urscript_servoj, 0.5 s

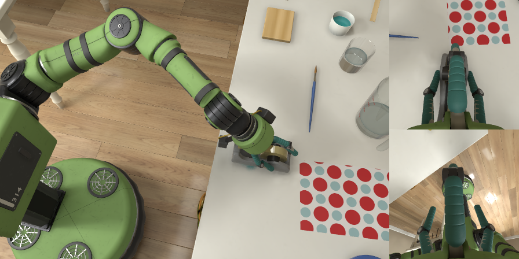R joints 137 24 -125 54 -49 106 -158, 525 -235 999, 0 0 -100, 0 -100 0, 102. L joints 118 29 -123 72 -93 49 -100, 718 204 847, 67 2 -74, 39 -86 34, 68. Torso joints 474. Camera 587 -122 1604, -11 41 -90, 97 23 -1
servoj([2.3986, 0.4220, -2.1749, 0.9416, -0.8632, 1.8581, -2.7496]) # right
rq_move(0) # right
servoj([2.0513, 0.5003, -2.1397, 1.2627, -1.6150, 0.8603, -1.7495]) # left
rq_move(85) # left
set_torso([0.474])

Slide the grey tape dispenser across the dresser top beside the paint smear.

rq_move(15) # left
